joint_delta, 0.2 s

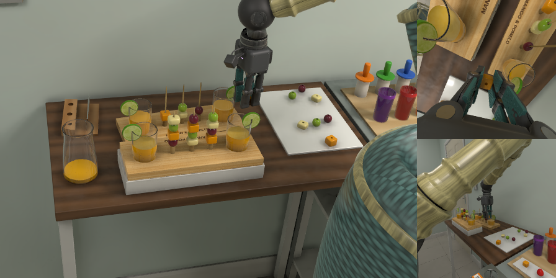R joints 138 33 43 113 -56 -65 -24, 661 -141 121, -1 0 -100, 98 -19 -1, 21. Torso joints 540. Base. Camera -300 770 955, 62 -51 -59, -60 -80 7

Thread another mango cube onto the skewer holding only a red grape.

R485466523440526483501494 B500500500
